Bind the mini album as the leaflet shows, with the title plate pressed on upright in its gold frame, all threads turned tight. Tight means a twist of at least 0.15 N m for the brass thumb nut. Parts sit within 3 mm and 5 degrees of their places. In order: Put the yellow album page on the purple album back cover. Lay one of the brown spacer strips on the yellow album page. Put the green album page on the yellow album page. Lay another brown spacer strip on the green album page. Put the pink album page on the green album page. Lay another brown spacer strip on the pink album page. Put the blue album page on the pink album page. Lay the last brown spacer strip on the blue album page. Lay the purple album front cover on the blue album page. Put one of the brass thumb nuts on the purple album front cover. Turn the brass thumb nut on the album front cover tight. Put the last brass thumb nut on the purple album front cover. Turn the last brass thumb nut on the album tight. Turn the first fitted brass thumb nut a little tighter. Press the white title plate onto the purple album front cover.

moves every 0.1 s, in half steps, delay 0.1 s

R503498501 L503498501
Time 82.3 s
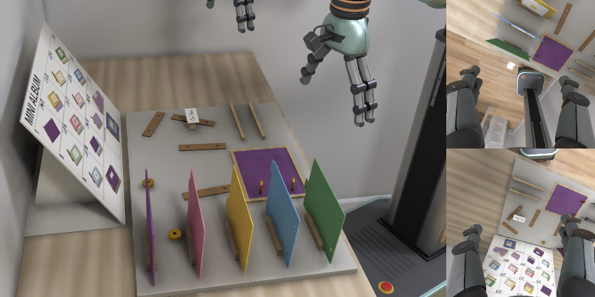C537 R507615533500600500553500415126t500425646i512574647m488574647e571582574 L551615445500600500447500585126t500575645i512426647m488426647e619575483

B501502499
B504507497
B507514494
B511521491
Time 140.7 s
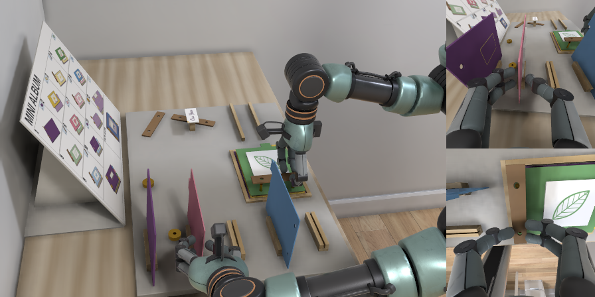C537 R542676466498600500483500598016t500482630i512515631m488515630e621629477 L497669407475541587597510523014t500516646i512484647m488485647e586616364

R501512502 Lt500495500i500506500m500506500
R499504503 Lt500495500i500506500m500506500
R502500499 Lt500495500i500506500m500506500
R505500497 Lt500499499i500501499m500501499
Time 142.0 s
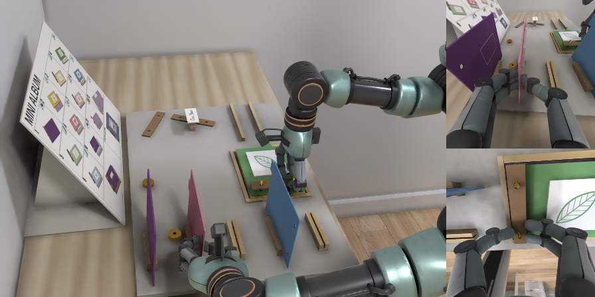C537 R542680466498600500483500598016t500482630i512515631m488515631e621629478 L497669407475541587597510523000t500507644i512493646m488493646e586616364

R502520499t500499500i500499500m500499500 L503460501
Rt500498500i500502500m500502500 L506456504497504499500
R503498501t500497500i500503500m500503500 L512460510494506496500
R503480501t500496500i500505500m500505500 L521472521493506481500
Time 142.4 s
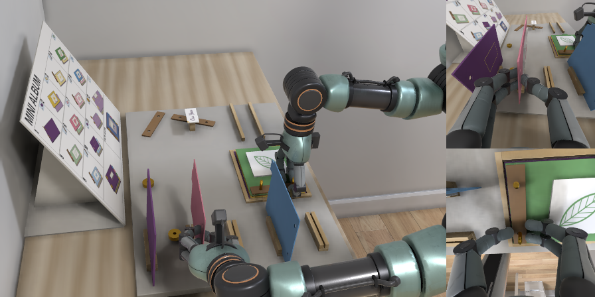C537 R542683466499600500483500598017t500481630i512515631m488515631e621629478 L497661407476543587597510521000t500507644i512493646m488494646e588618365

R503464501t500489500i500512500m500512500 L528488531493504463500
R500452500t500484504i500519506m500519506 L523494529498496450500
R497442499499492503500t500482511i500521514m500521514 L513496523503486441500
R492428497495468507500t500474515i500524514m500524514 L506498517506478439500
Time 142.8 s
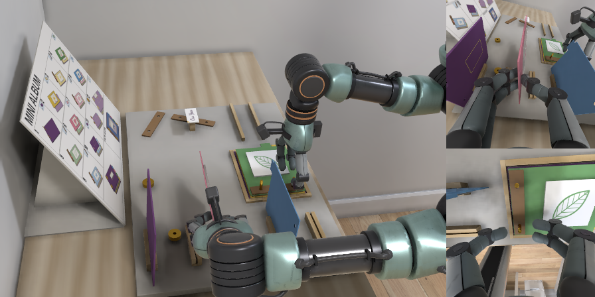C537 R542675466498600500482500598044t500468632i512529634m488529634e621629478 L502659413490551585596481523000t500507644i512493646m488494646e587617370

R482416495493444512500t500473511i500528509m500528509 L504496513508474438500
R466412494494430521500t500472505i500525504m500525504 L503494512509472440500
R453412490496426524500t500481502i500522502m500522502 L499492512510474442500
R438414486500428527500t500487501 L499494512509474440500
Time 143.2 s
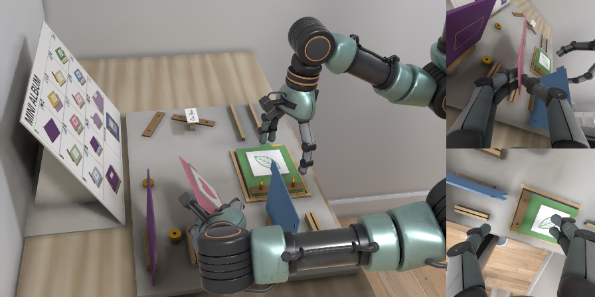C537 R535657465487599493442499582108t500436646i512561647m488561647e616630480 L503659416496549587571440537000t500507644i512493646m488494646e583614370

R425418483503428530500t500492500i500509500m500509500 L498492510511474439500
R416424478508432530500i500505499m500505499 L499492512511474441500
R412432474511438528500t500498499i500503499 L501488515513480445500
R408446467512444525500 L511486523513492458500
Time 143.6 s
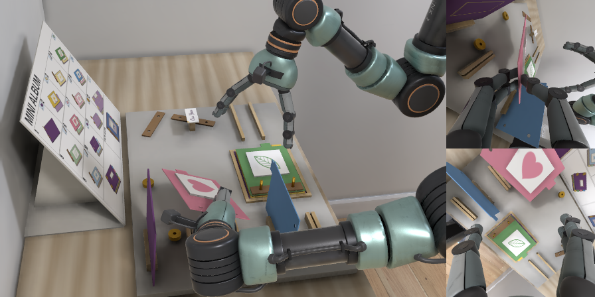C537 R518639460472595486411480541126t500425646i512573647m488573647e600629481 L502657419501543590530414541000t500507644i512493646m488494646e579611370

R412460460512446521500 L520484532514504473500
R438488459511454508500 L525486533509512487500
R470518461506462499500 L522490527505514496500
R508546461500464487500 L516494515502510499500
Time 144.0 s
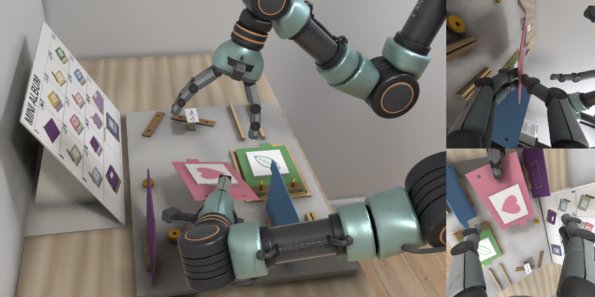C537 R501634452469593482405469504126t500425645i512574647m488574646e584626474 L506655425511535593514407533000t500507644i512493646m488494646e575608371

R535560463497464479500
R531544472497470486500
R518520482497476495500
R506504490497486499500
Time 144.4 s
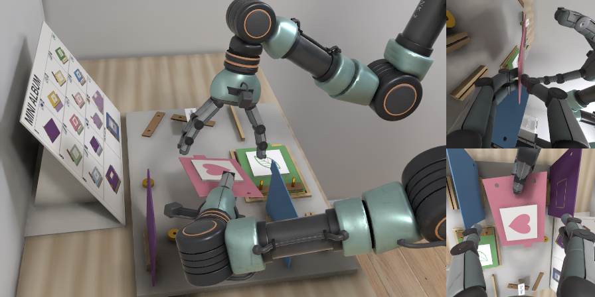C537 R506644445485596475404480480126t500425645i512574647m488574646e584625471 L507654427514534593515407532000t500507644i512493646m488494646e574606372

R502500499500496500500
hold
Lm500518490
hold
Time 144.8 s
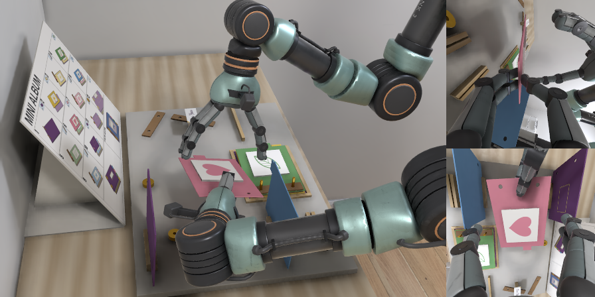C537 R506645445486596474405480477126t500425645i512574647m488574646e584625471 L507654427514535593515407532000t500507644i512493646m488494646e573606372

hold
L504496500
hold
hold
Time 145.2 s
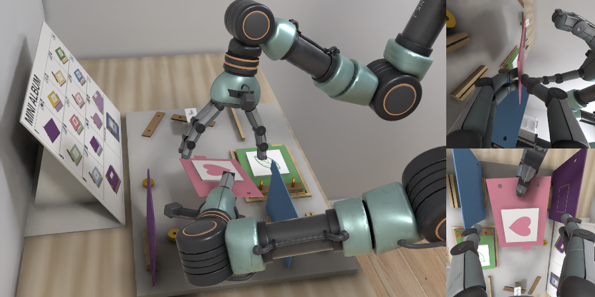C537 R506645445486596474405480477126t500425645i512574647m488574646e584625471 L507654426514535593515407533000t500507644i512493646m488494646e574606372

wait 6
R499514494499500498500
R497532490500500496500
R498542487500500496500
R497540488499502498500
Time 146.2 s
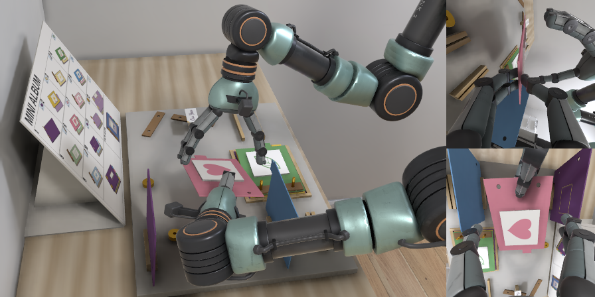C537 R505648444488596474405481477126t500425645i512574647m488574646e584625470 L507654427514535593515407533000t500507644i512493646m488494646e574606372

R497532490 L504498500
R501522493
R503510496
R502502499
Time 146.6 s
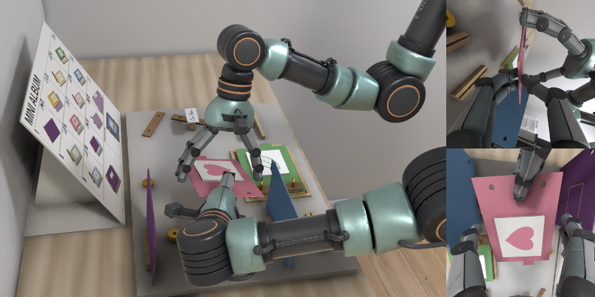C537 R505656441488596474404482478126t500425645i512574647m488574646e586625469 L507654427514535593515407533000t500507644i512493646m488494646e574607372

hold
hold
Rt500509500i500491500m500491500
Rt500512500i500488500m500487500
Rt500512500i500488500m500488500
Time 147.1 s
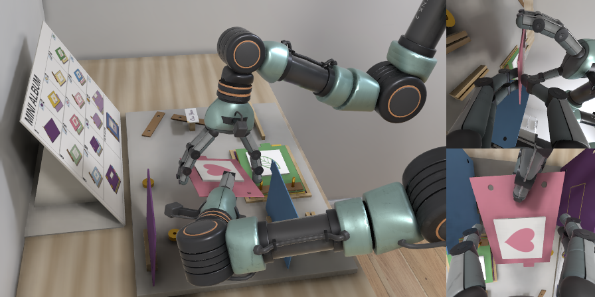C537 R504656441488596474404482478126t500427646i512572647m488572647e586626469 L507654427514535593515407532000t500507644i512493646m488494646e574606372

Rt500505500i500497500m500497500
Rt500507503i500496502m500495502
Rt500517505i500488504m500487504
Rt500524505i500481504m500481504
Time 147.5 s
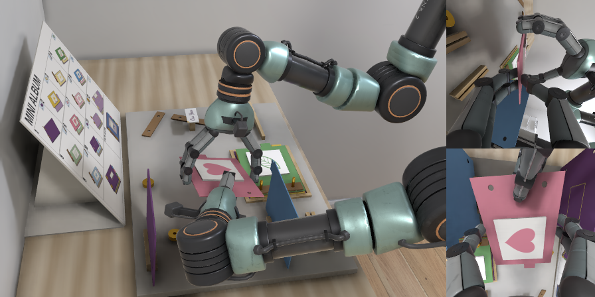C537 R504656441488596474404482478115t500433646i512566647m488566646e586626469 L507654427514534593515407532000t500507644i512493646m488494646e574606372

hold
Rt500526502i500480502m500479502
hold
hold
hold
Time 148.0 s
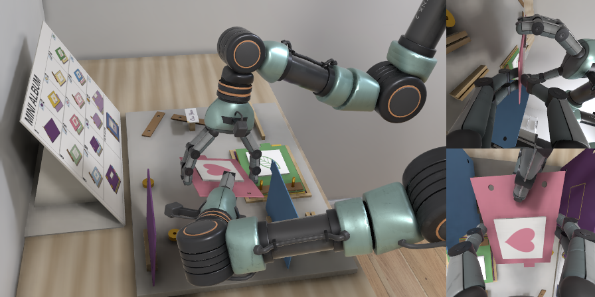C537 R504656441488596474404482478113t500434646i512564647m488564647e586626469 L507654427514535593515407532000t500507644i512493646m488494646e574606372

hold
Lt500490495i500508496m500509496
Lt500501500i500501500m500501500
Lt500502500i500499500m500499500
Lt500502500i500497500m500497500
Lt500503500i500496500m500496500
Lt500508500i500491500m500491500
